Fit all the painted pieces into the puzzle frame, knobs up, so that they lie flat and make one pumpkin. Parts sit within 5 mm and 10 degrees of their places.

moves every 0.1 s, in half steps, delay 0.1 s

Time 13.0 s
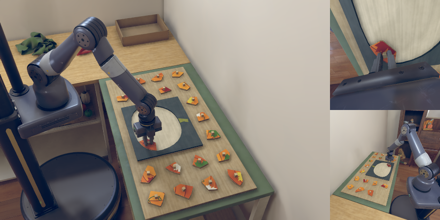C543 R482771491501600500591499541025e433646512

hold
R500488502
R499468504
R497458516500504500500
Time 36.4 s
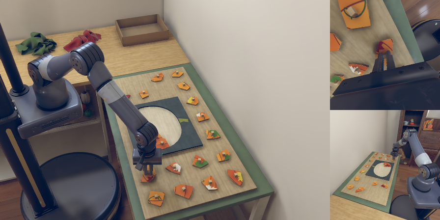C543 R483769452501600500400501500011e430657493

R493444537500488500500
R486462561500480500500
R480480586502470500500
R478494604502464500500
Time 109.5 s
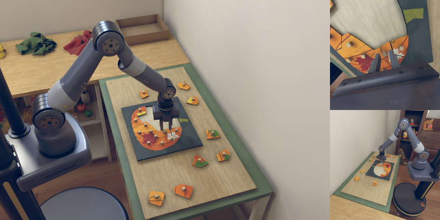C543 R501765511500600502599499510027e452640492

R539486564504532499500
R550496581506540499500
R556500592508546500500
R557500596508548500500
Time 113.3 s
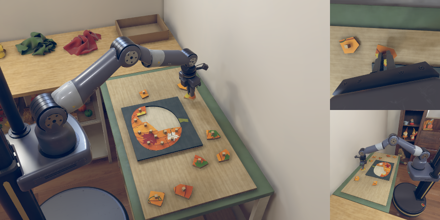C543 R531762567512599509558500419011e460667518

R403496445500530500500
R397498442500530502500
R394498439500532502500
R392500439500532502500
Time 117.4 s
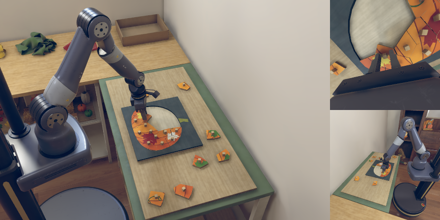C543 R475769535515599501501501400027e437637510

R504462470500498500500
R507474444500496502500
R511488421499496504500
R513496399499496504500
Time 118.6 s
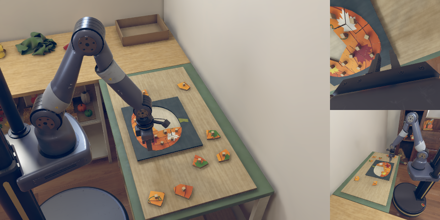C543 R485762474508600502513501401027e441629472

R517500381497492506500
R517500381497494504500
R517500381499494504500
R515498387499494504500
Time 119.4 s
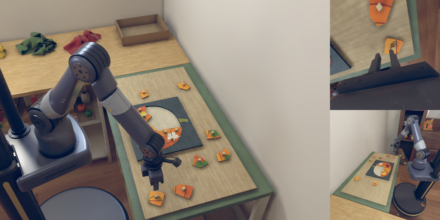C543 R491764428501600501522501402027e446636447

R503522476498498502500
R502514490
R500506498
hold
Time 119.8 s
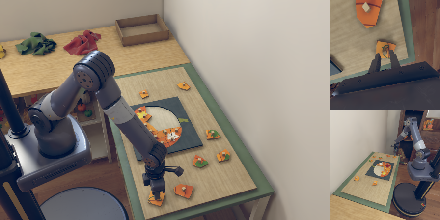C543 R492768424500600500523500403027e448639445

hold
hold
hold
R500500502
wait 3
R498512502
R498524502
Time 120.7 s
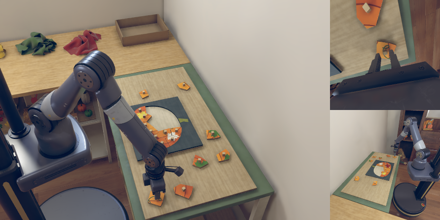C543 R492768425501600500523500403027e448640445

R500524502
R500518500
hold
hold
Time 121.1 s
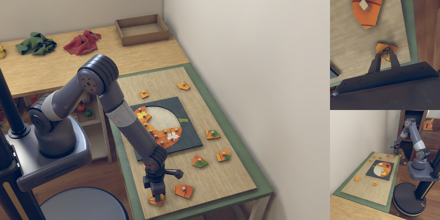C543 R492773425500600500523500403027e451642444

hold
R500500502500500498473
hold
R498500500500500500500
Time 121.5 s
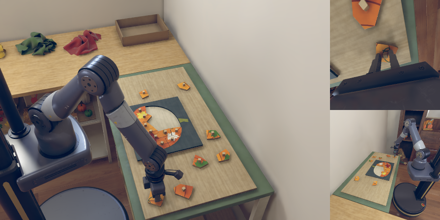C543 R492773425501600500523500403020e451642444

hold
hold
hold
R500484502
R499456506
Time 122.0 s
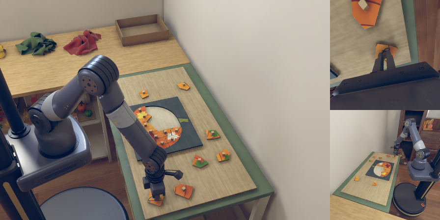C543 R492773425501600500523500403011e451642444

R501440518500498500500
R505444538500494500500
R512462563500490500500
R518482589500486500500
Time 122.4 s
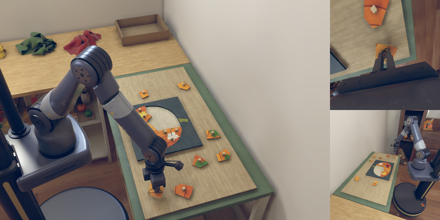C543 R493762431501600500526500403011e445635451

R520496608500484500500
R522500620500484500500
R521498624502482500500
R523498626502480500500
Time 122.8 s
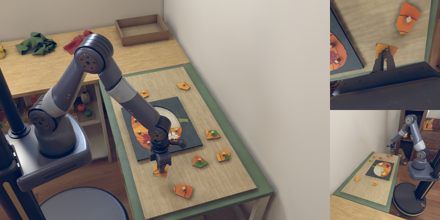C543 R497761455501600499537499407011e447634465

R523500625502482500500
R523500625500482500500
R523500625500482500500
R523500625502482500500
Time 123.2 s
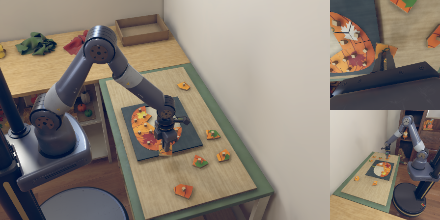C543 R502760482500600499550499413011e450636479

R525498625502482498500
R523500623502482498500
R521500614502482500500
R518504599502484500500
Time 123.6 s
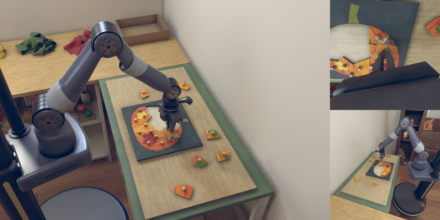C543 R507761509500600500561500421011e452641493

R514512576500488500500
R510524553500492500500
R506528532
R502524513502498498500
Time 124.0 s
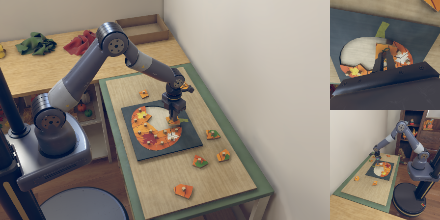C543 R510764525500600500567500426011e455647500

R499514504
R498506500
hold
hold
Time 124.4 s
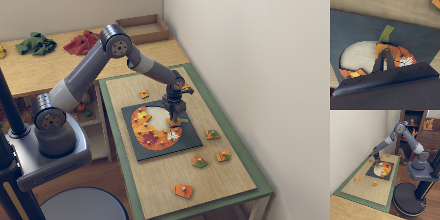C543 R510767526500600501568500426011e456648501

hold
hold
hold
R499498496
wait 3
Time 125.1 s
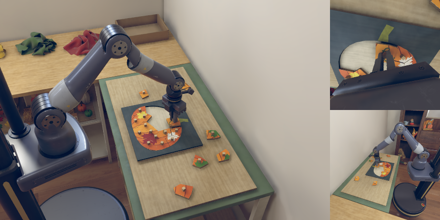C543 R510767526500600501568500426011e456648501

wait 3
R500502500
R500506500
R500508500
R500508498
R501508496
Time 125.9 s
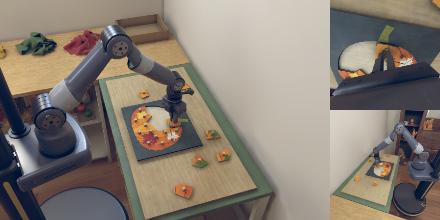C543 R510769526500600501568500426011e457649501

R503508496
R503508496
R500506498
R500502498500498498500
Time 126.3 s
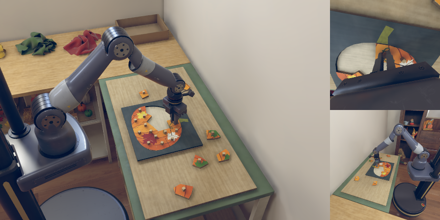C543 R511771525500600501568500426011e458650501

hold
hold
R500500500500500500516
hold
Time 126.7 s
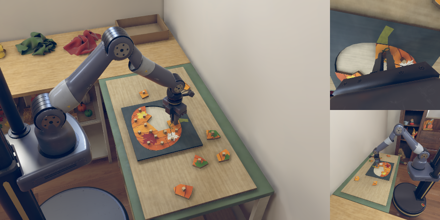C543 R511771525501600501568500427011e458650501

hold
R498498498
R498496498
R498478500
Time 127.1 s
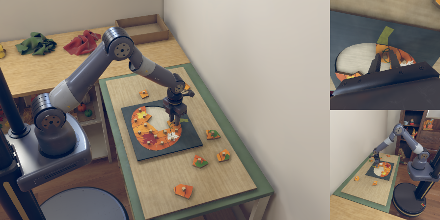C543 R511771525500600501568500427027e458650501

R499460506
R502458521503504496500
R507468540505508495500
R514480568507512493500
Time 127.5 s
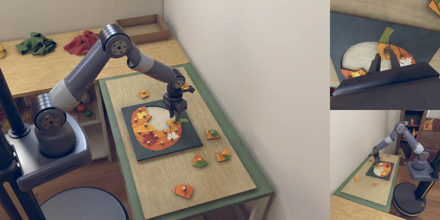C543 R511765527502600501567500426027e455647501

R517492591508516491500
R520498608508518489500
R524498619509520487500
R524498621509520485500
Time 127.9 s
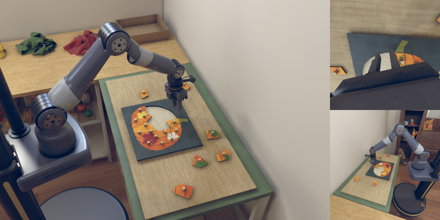C543 R515762549509599507557500418027e454652512

R524500621511520486500
R524500619509520485500
R524498621509520483500
R521498614507520485500
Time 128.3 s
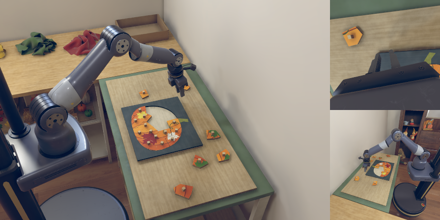C543 R520763573519598510546500411027e453660521

R521500604507518485500
R519510581506514489500
R513516558504510491500
R508520532503506494500
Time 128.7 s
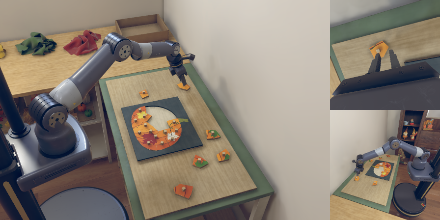C543 R524764596530595511533501405027e452677534

R503516515
R502508502
hold
R498498498
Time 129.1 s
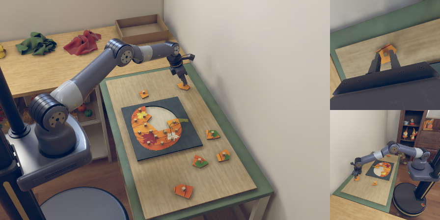C543 R525767600532594512531501405027e452681536

hold
R498500498
R498510498
R498522498
R500522498
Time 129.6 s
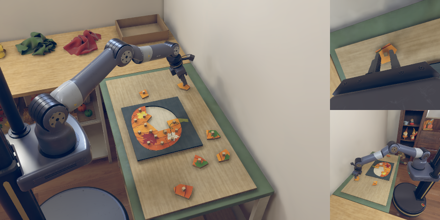C543 R525769600532594512531501405027e452682536

R500516498
hold
R498500498
hold
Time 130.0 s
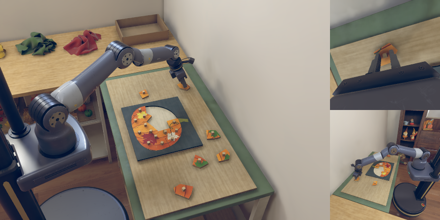C543 R525772600532594512531501405027e453684536

hold
R500498498500500498473
hold
hold
hold
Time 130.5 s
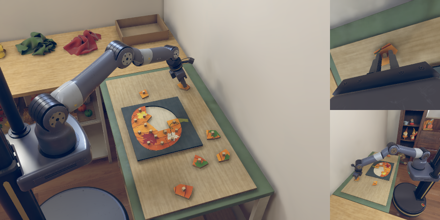C543 R525772600533594512531501405014e452684536

hold
hold
R498494498
R497470495500502500500
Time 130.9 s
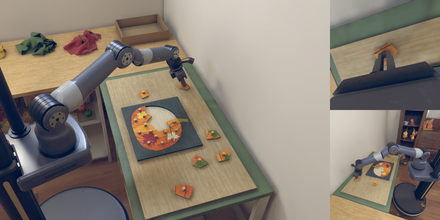C543 R525772600533594512531501405011e452683536

R496444489500506502500
R491440474500516502500
R483452452500528500500
R473470428500544500500
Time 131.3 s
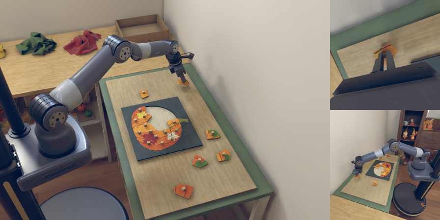C543 R523761595534594508520501402011e450672533

R465486406500560500500
R459496392500568500500
R457498386500572500500
R455498382500576502500
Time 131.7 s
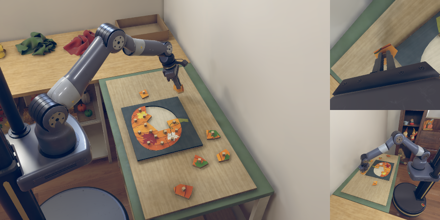C543 R515760573533594492472502404011e446657527

R455500384500576502500
R457500382498576502500
R455500382498574502500
R457498384500574500500
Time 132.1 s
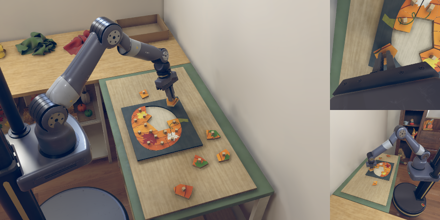C543 R507760551524594477430501429011e445651522

R458498388500572500500
R462502401500564500500
R467508416500554500500
R475518436500540502500
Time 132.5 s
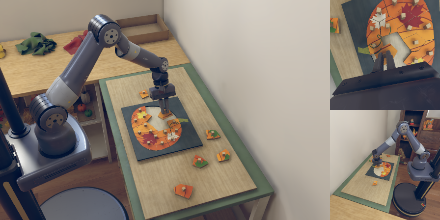C543 R498761526509594468403501476011e446643511

R486526459500526502500
R492528480500514500500
R496522491
R499510496
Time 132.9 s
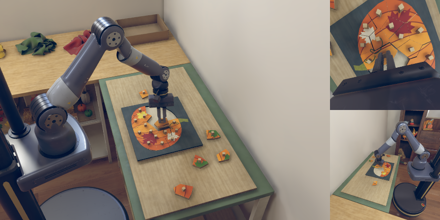C543 R496766521504594467401501489011e448645510

R498502498500500500500
hold
hold
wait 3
R500502500498496500500
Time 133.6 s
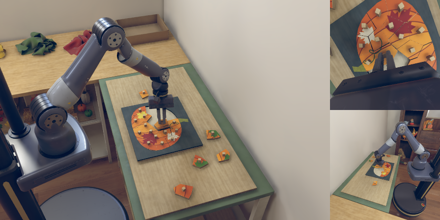C543 R496767521504594467401500489011e449646510

R500506500498492500500
R500508498
R501510496
R501510496
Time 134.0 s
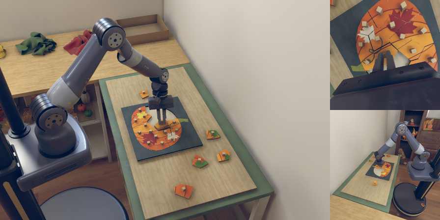C543 R496769521505594466401500486011e450647511

R499508496
R499506496
R498504498
hold
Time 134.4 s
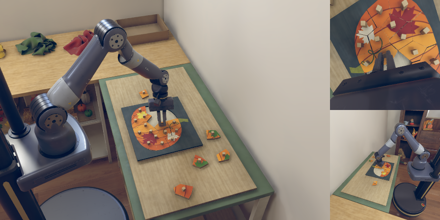C543 R496771520505594466401500486011e450648511

hold
hold
R500500498500500500516
hold
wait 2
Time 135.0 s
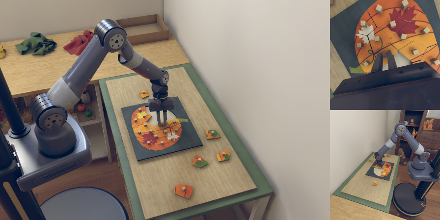C543 R496771520505594466401501486020e450648511

hold
hold
R498488498
R499470496
R501460486502498500500
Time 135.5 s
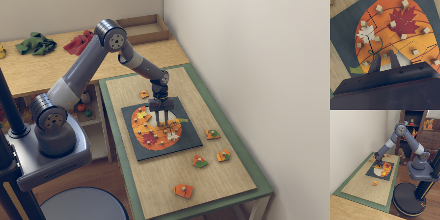C543 R496769520505594466401500486027e449646510

R504466468504496501500
R513476443506492501500
R520488416510488502500
R524496397512484502500
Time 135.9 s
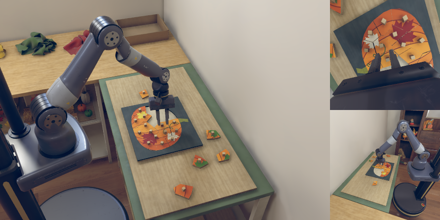C543 R499763511506595470402500481027e448640501

R526498387512482502500
R527498381514482503500
R529498377513482505500
R529498379513482505500
